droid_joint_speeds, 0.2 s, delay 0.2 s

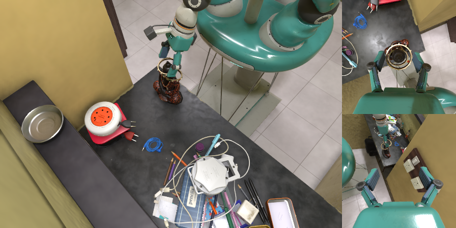R joints 48 -12 104 45 88 46, 353 -340 397, 53 68 -51, 84 -39 37, 96. L joints -33 32 110 141 -31 36, 488 -34 166, 36 -17 -92, -44 -90 0, 70. Torso joints 525. Camera 795 331 748, -29 -36 -89, -70 71 -6

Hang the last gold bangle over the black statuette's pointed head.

[0.00, 0.00, 0.00, 0.00, 0.00, 0.00, 0.00, 0.03, 0.06, 0.03, -0.12, 0.07, 0.11, 0.09, 0.000]
